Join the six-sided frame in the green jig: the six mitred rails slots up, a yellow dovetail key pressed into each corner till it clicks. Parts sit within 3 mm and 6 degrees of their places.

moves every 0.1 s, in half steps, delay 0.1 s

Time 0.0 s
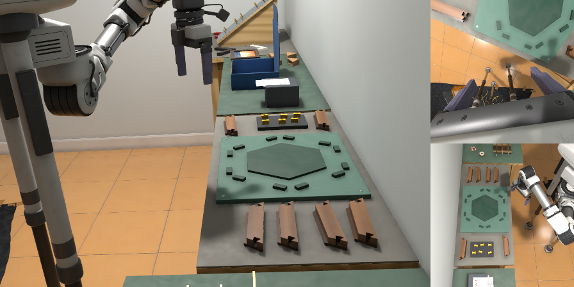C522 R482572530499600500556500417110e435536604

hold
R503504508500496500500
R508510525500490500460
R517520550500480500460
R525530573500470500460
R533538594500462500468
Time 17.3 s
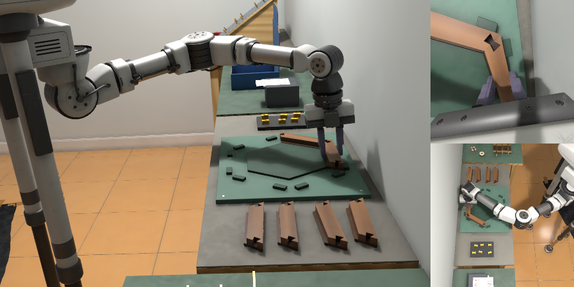C522 R563622518508600499600492496029e485562571

hold
hold
R502502500500500500500
hold
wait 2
R500500500500500500500
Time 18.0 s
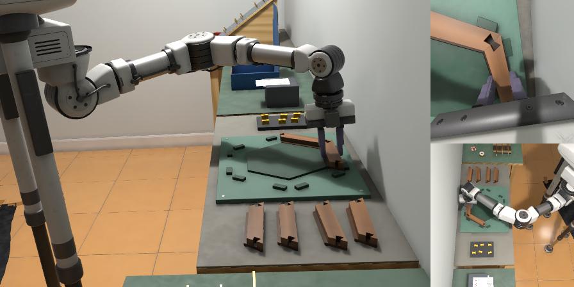C522 R563622518507600499600493496029e485562571

hold
hold
hold
R500500500500500500510
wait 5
R500498500
R502486498500500496500
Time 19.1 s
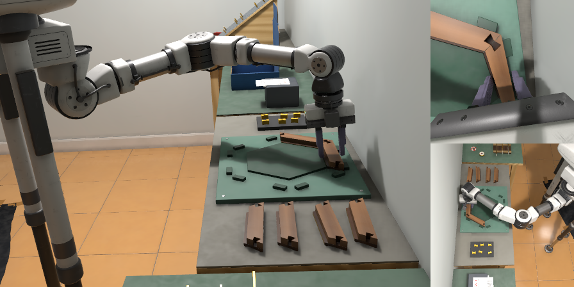C522 R563622518507600499600493496039e485562571

R501472490498500496511
R484460462500502500500
R463460430
R447474400502502504500
R439490386502502504500
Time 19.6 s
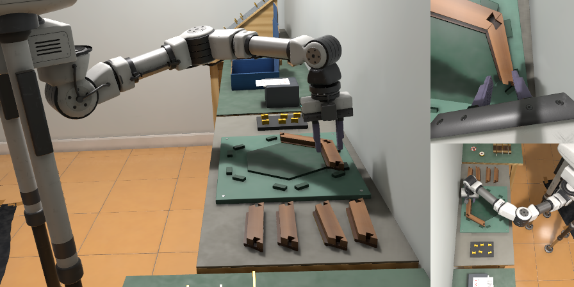C522 R557614506507600499600493495050e486557567

R436500377501502506500
R436502377
R435502379500502504500
R435502379499502506500
R435502379499502506500
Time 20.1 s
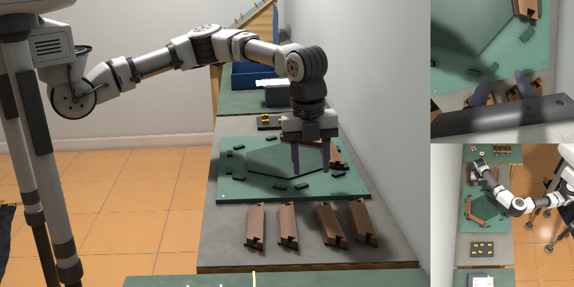C522 R540614474503600500600497494050e492555552

R437506383502502504500
R444510398500502504500
R456516417500502504500
R469524443
R481526464500502502500
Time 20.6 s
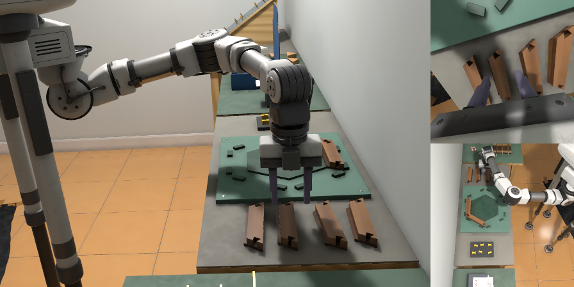C522 R527618450500600501600500492050e495557534

R492520483
R499512494
R500506498
hold
hold
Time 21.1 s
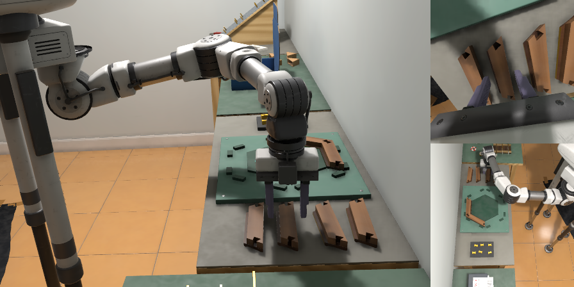C522 R526621448500600500600500491050e495558532

R500502500
R500506500
R500510500
R500512500
R500512500
R500512500
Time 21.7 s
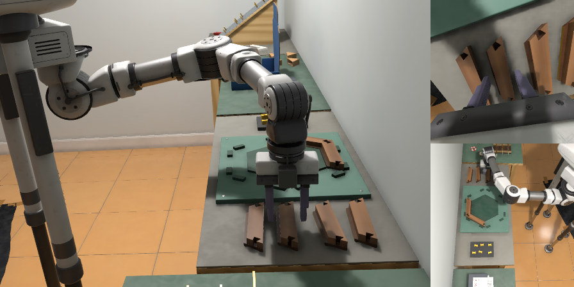C522 R526623448500600500600500491050e496559533

R500512500
R500512500
R500508500
R500504500
hold
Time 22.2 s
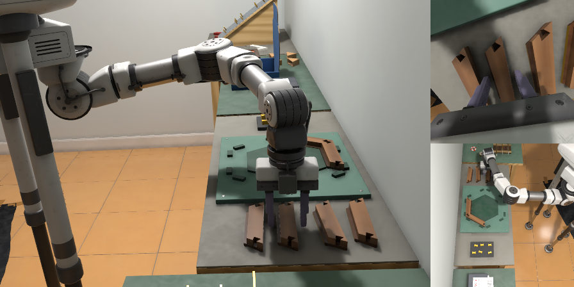C522 R526626448500600500600500491050e496561533

R500500500500498500468
hold
R500500500500500500500
hold
hold
hold
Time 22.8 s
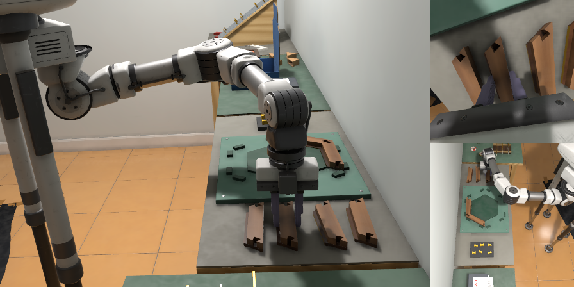C522 R526626448500600500600500492029e496561533

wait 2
R500484500
R500468500500502500500
R503454506500510500500
R510452521500520500500
R525456551500538500500
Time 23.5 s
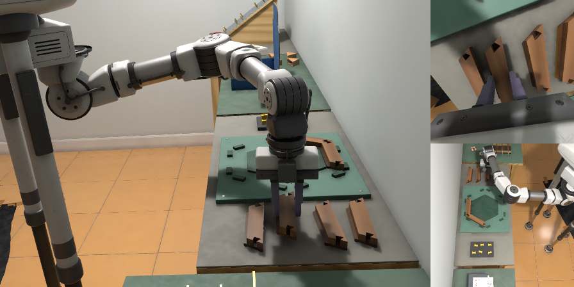C522 R527618449500600500599500485029e495557534

R538466582500554500500
R548482603500562500500
R553496612500564500500
R554504610500566500500
R550504605500564500500
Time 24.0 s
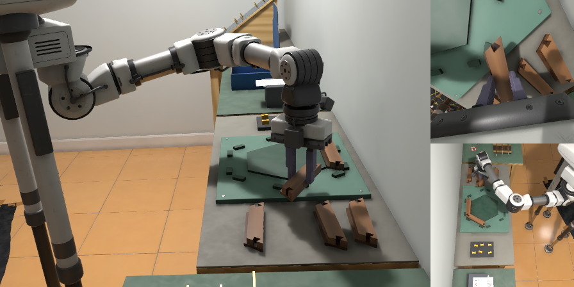C522 R539613474499600500577500437029e492558552

R543504593502554500500
R537504576502544500500
R527504555500534500500
R518506540500524498500
R510506523500514498500
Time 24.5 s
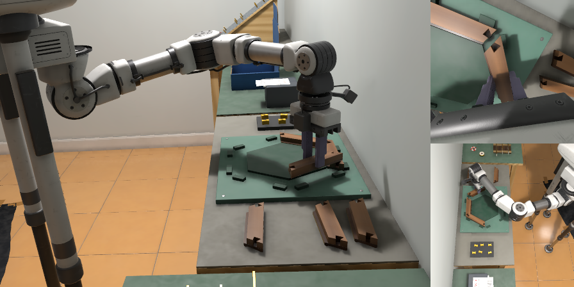C522 R547614492499600500549500413029e489560561

R505506511
hold
hold
hold
R500510500
R500520500
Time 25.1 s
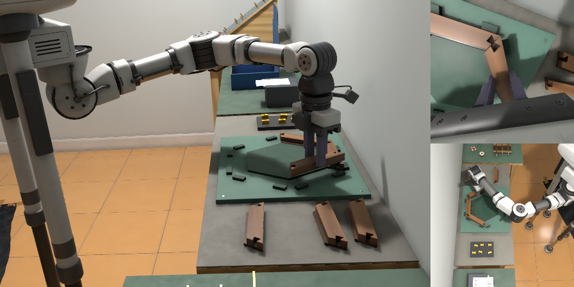C522 R548615494500600500547500412029e489561562

R500528500
R500528502
R500524502
R500518500
hold
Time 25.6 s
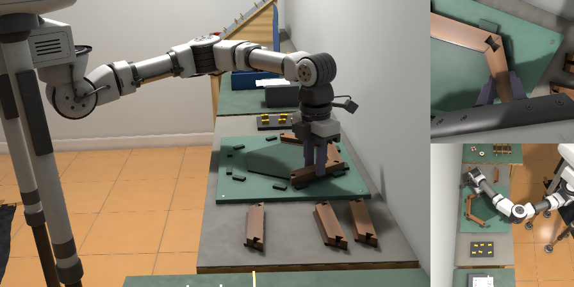C522 R548622494500600500547500412029e489564563

R500504500
hold
hold
R500502500500500500510
hold
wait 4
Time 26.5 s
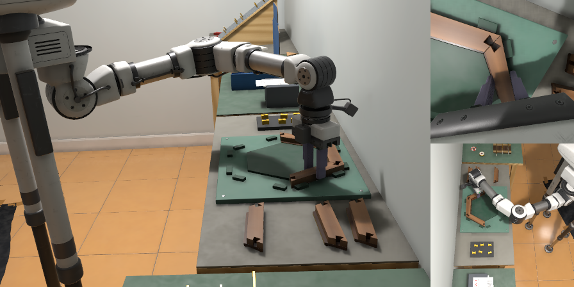C522 R548623494500600500547501412039e489564563

R500490500
R500474500
R491462489500494500511
R475460469500480500500
R455468443500464502500
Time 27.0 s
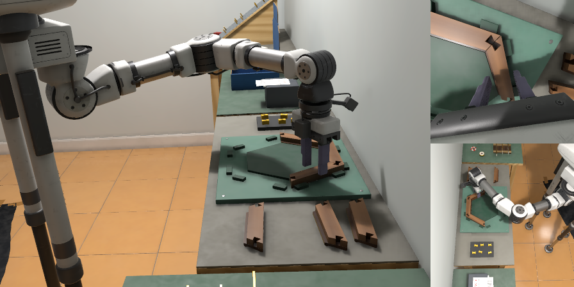C522 R547618493500600500550500413050e489560562

R436482419500450502500
R421494404500442500500
R416500397500440500500
R416502397500440500500
R417504399500440502500
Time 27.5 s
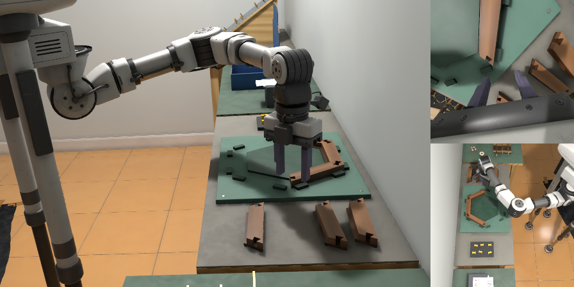C522 R529614470500600500584500445050e492556551

R425506408500444502500
R435514421500452502500
R452520441500462500500
R470526461500472500500
R484524478498482500500
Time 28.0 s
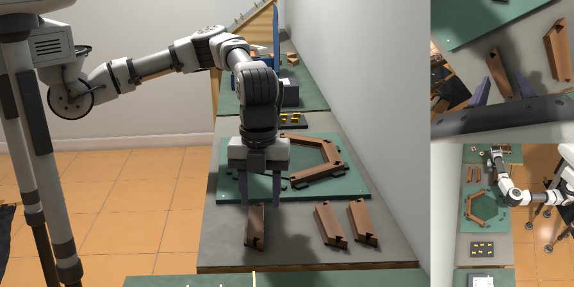C522 R512618450499600501599501485050e494554538

R493518491
hold
R500502500500500500500
hold
hold
R500502500
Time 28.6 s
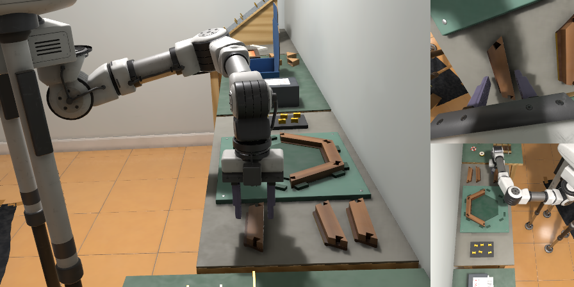C522 R511621448499600500599501490050e494555537

R502508500
R502512500500498500500
R500512498
R500512498
R500512500
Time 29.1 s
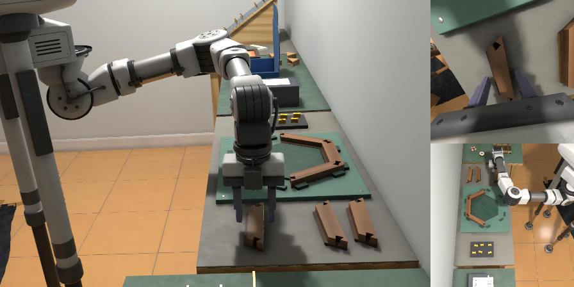C522 R511623448499600500600501491050e495557537

R500512500
R500512500
R500508500
hold
R500500500500500500468
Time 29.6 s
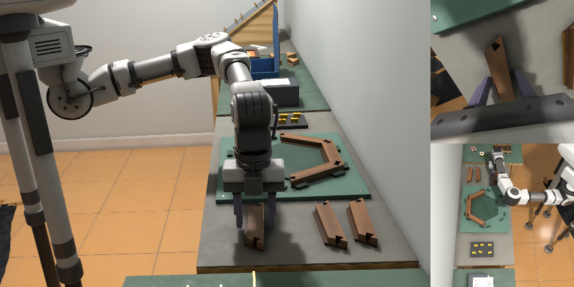C522 R511626448499600500600501491050e495558537

hold
hold
hold
hold
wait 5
R500484500
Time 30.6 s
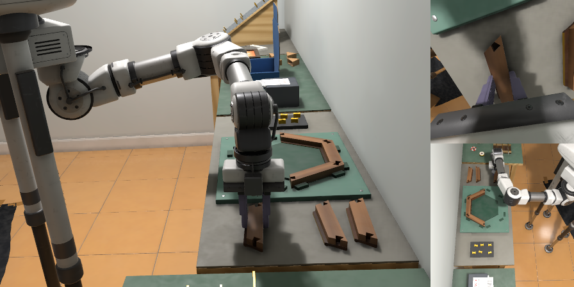C522 R511626448499600500600501491029e495558537

R500468500500498500500
R500462504500490500500
R499466508500478500500
R498466518500460500500
R497466530500444500500
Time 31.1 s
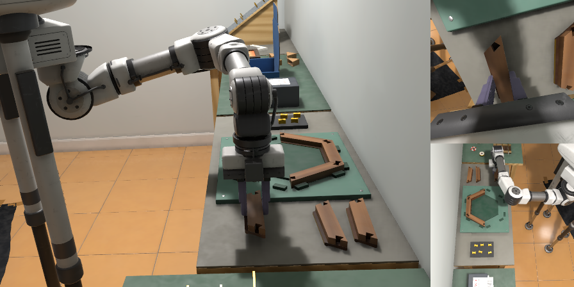C522 R511617450499600500600500507029e494553539

R496472544500434500500
R497482552500432500500
R497490556502432502500
R497496556502430502500
R495500556500430500500e481488550
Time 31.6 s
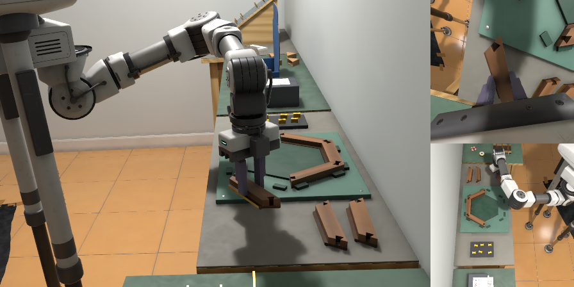C522 R510613463499600500578501562029e489546550

R494500558500432500500e483504555
R496500558500432500500e485514555
R496502558502430500500e481504552
R497502556502430500500
R495500556500432500500
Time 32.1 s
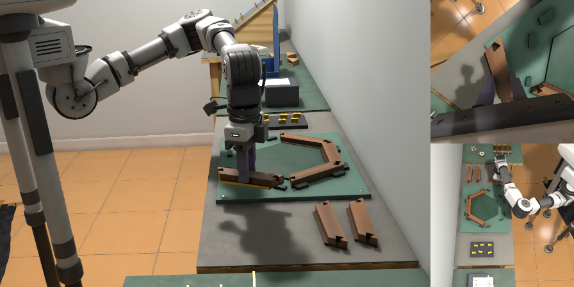C522 R509613478499600500527500596029e484546564

R497500556500432500500e477512552
R496500558500430500500e477518552
R496502558500430502500
R495500556502430500500
R495500556502432500500e464486541
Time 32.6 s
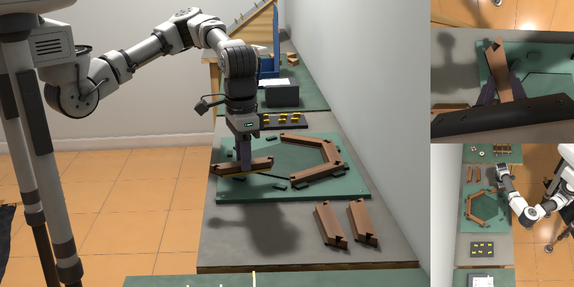C522 R507613492499600500465500594029e476545577

R497500556500432500500e469514547
R496500558500430502500e467518549
R494502558500430502500e464502541
R494502558502432500500
R497502556502432500500
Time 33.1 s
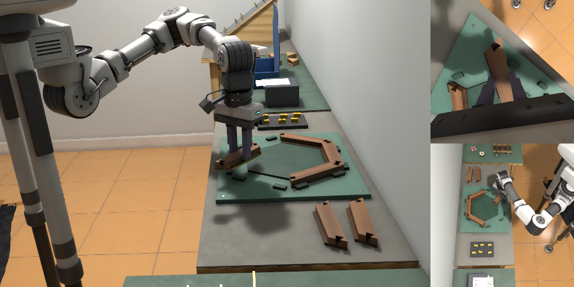C522 R506613507499600500417499556029e467546588

R497502556500432500500
R497504554500434500500
R496504544500444500500
R497504534502458500500
R498504520500478500500
